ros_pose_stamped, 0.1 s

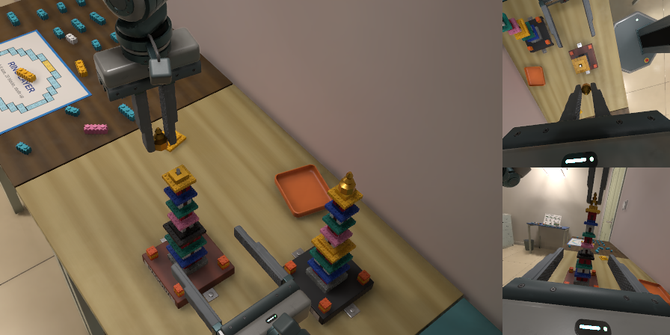R 485 -186 897, 13 99 0, 99 -13 0, 107. L 506 -54 1043, 0 0 -100, -96 28 0, 23. Camera 170 -571 1674, 47 46 -75, 71 -70 2
right_pose: {position: {x: 0.4849, y: -0.1856, z: 0.8972}, orientation: {x: -0.531, y: -0.469, z: -0.530, w: 0.465}}
right_gripper: {position: 0.1068}
left_pose: {position: {x: 0.5062, y: -0.0541, z: 1.0430}, orientation: {x: -0.599, y: 0.800, z: -0.001, w: 0.002}}
left_gripper: {position: 0.0229}

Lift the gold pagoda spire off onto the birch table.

right_pose: {position: {x: 0.4863, y: -0.1765, z: 0.8973}, orientation: {x: -0.531, y: -0.470, z: -0.530, w: 0.465}}
left_pose: {position: {x: 0.5236, y: -0.0135, z: 1.0015}, orientation: {x: -0.617, y: 0.787, z: -0.001, w: 0.003}}
left_gripper: {position: 0.0121}
